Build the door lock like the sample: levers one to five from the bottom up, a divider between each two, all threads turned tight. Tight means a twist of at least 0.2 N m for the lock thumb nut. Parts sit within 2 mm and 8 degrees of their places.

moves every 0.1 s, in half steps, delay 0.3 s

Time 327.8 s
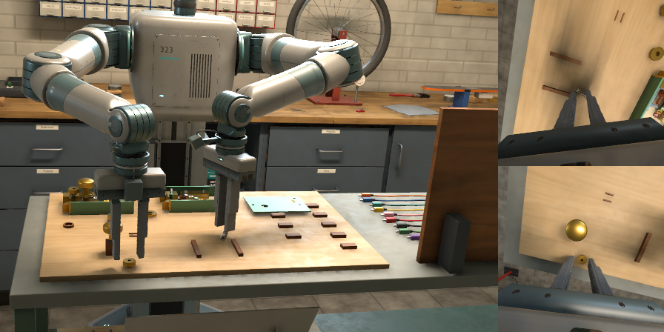C516 R446636556500600500594500535036e389560619 L492635602500600500426500567024e553545657

L500500503500436500500
L500502503500450500500
L500504503500466500500
L500508503
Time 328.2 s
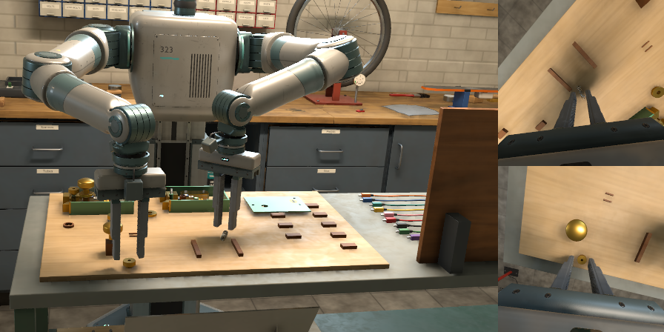C516 R446636556500600500594500535036e389560619 L492635602500600500404500528024e552543657

hold
hold
hold
hold
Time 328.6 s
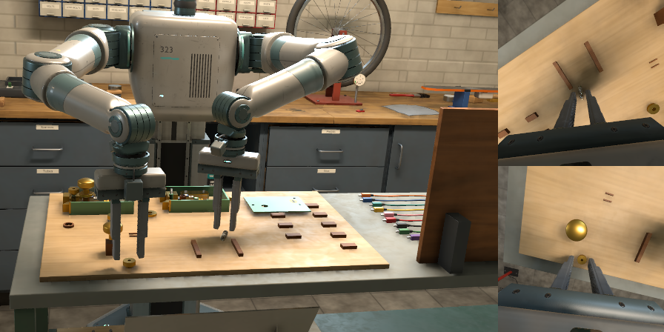C516 R446636556500600500594500535036e389560619 L492636602500600500401500514024e552543657

L502508504498498499500
L502518504
L502522504
L500520503
L500512503
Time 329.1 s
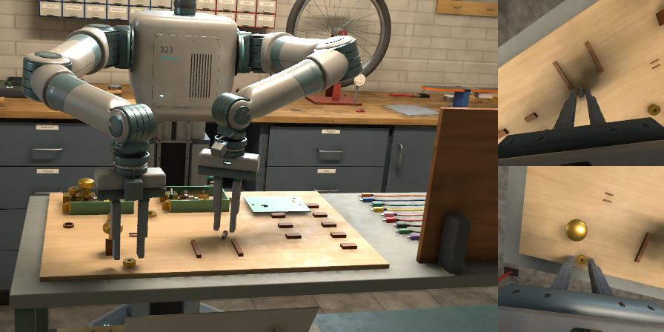C516 R446636556500600500594500535036e389560619 L492638602500600500401500513024e552544657

L500506503500500500476
hold
hold
hold
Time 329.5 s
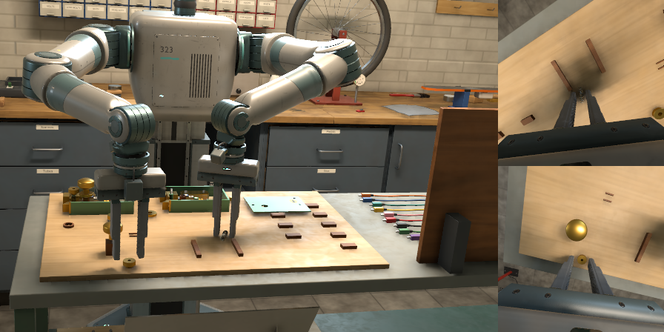C516 R446636556500600500594500535036e389560619 L492640602500600500401500513012e552545657

L500496503
L500488503
L501472506500504500500
L498450519501518498500
L494432542503536497500
L489432574503560493500
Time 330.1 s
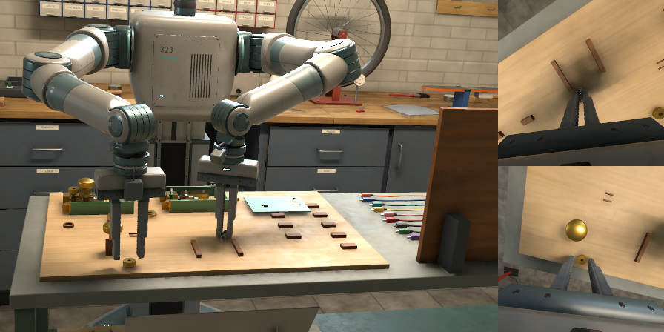C516 R446636556500600500594500535036e389560619 L492640602500600500401500513011e552545657

L485440601503578490500
L482458620503590487500
L481472624503594487500
L484484624503594487500e504468508
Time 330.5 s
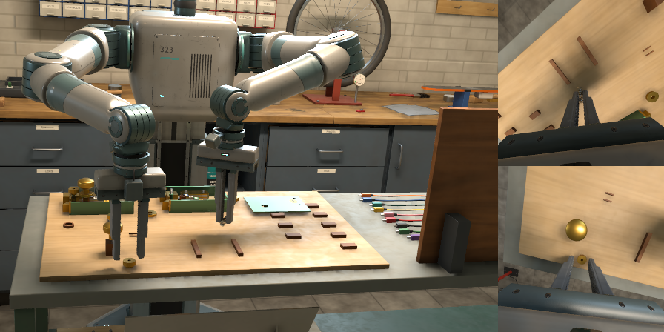C516 R446636556500600500594500535036e389560619 L491630609503600500406502533011e555537659

L483492623500592487500
L482500617499584489500
L483506607498574490500
L485516588499556492500
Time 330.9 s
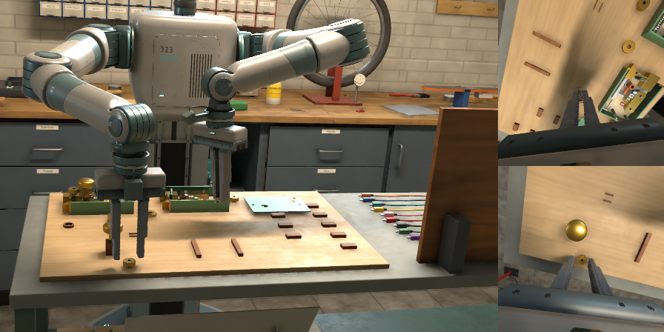C516 R446636556500600500594500535036e389560619 L488626628510599497435508575011e556531661

L490524566499542494500
L494526542
L498524522500512500500
hold
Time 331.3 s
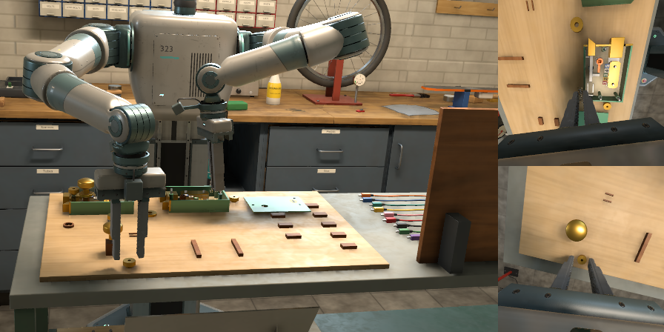C516 R446636556500600500594500535036e389560619 L485627644513599491470512595011e554530660

L499508504
hold
hold
hold
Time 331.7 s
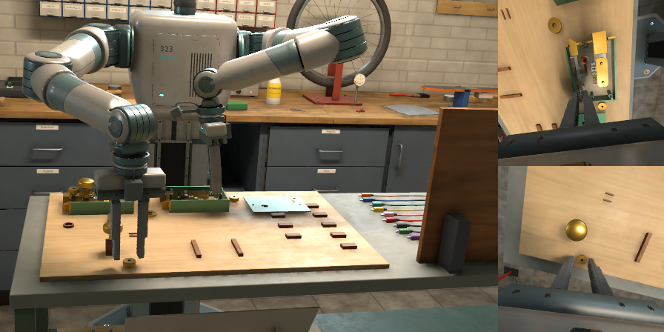C516 R446636556500600500594500535036e389560619 L485631647513599490477512597011e554532660

hold
L500502503
L500504503
L499506502
L499508502
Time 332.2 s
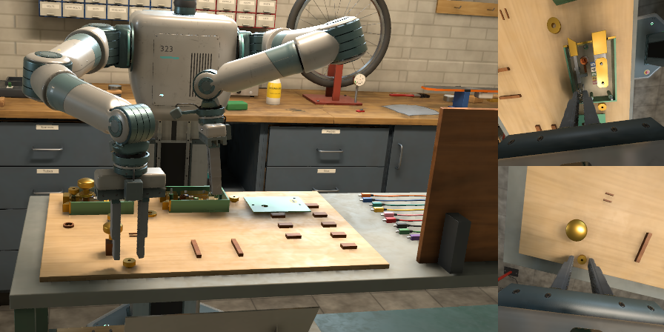C516 R446636556500600500594500535036e389560619 L485631647513599490477512597011e554532660

L499510502
L500512503
L500514503
L500514503
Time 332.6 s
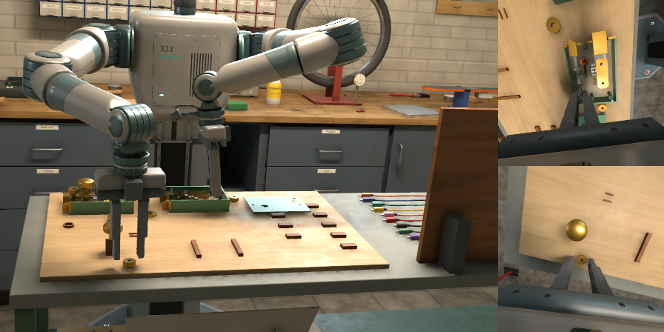C516 R446636556500600500594500535036e389560619 L484633647513599490477513597011e554533659

L500514503
L499512502
L497508500
L496504499
